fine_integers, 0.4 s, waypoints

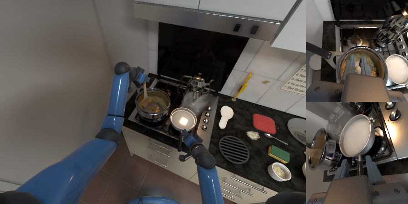R 463 -196 200, 82 8 -57, -32 -76 -56, 42. L 750 41 366, 55 -46 -70, -64 -77 0, 14. Base. Head 0 50. Camera 108 1 911, 64 0 -77, 0 -100 0
46347,-19635,20046,-23551,8113,-11828,4231,74958,4121,36599,25204,-9074,10492,1364,0,0,0,14,8721

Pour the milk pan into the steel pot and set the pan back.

46317,-19673,20057,-23546,8115,-11832,4231,69754,2198,36597,25214,-9079,10473,20,2,-3,-2,42,8706
